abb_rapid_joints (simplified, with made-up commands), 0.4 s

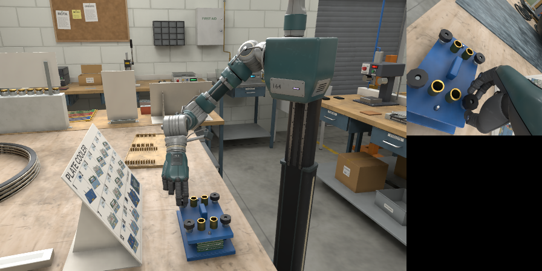R joints 32 32 -41 97 50 -65 -10, 546 -59 86, 1 0 -100, 66 75 0, 27, tips 13 27 124, 25 70 126, 6 68 125, -9 40 63, -21 39 57. Torso joints 874. Base. Camera 1042 529 545, -67 -67 -32, -71 71 0
MoveAbsJ [32.4,32.0,-41.4,97.4,50.3,-64.6,-10.3], v10, fine, tool0;
g_MoveTo 26.9;
Set_thumb [13.3,27.0,123.7];
Set_index [24.6,69.8,125.7];
Set_middle [5.8,67.8,125.1];
Set_ring [-9.3,40.0,62.7];
Set_little [-21.2,39.5,56.7];
Set_torso [874.1];
Set_base [0.0,0.0,0.0];

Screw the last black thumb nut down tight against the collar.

MoveAbsJ [42.7,30.2,-46.2,81.4,78.6,-73.5,-56.8], v200, fine, tool0;
g_MoveTo 19.8;
Set_thumb [15.3,30.0,124.7];
Set_index [23.6,65.5,125.2];
Set_middle [6.9,65.8,125.1];
Set_ring [-10.3,40.0,65.7];
Set_little [-21.2,39.5,59.7];
